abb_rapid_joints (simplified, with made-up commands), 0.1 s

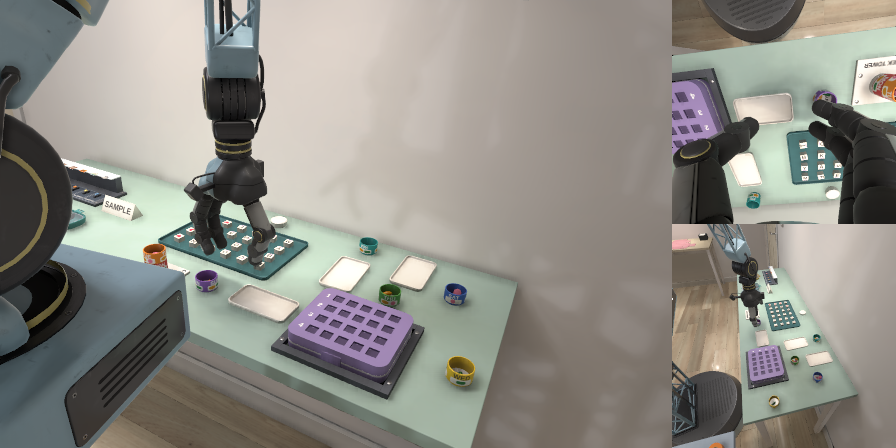R joints 18 31 22 133 -34 21 -36, 526 17 125, 1 0 -100, 34 94 0, 66, tips 0 -45 176, 30 44 178, 0 44 178, -30 125 157. Torso joints 575. Camera -148 -350 552, 87 23 -44, 29 -96 6
MoveAbsJ [17.7,31.4,22.5,132.9,-34.2,20.6,-36.2], v10, fine, tool0;
g_MoveTo 65.6;
Set_thumb [0.0,-45.4,175.7];
Set_index [30.3,43.8,178.2];
Set_middle [0.0,43.5,177.9];
Set_ring [-30.3,124.8,156.7];
Set_torso [574.6];

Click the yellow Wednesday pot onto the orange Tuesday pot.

MoveAbsJ [26.5,31.1,22.7,133.6,-35.4,20.8,-40.1], v400, fine, tool0;
g_MoveTo 65.5;
Set_thumb [0.0,-46.3,175.7];
Set_index [30.3,44.0,178.3];
Set_middle [0.0,44.0,177.9];
Set_ring [-30.3,124.9,156.6];
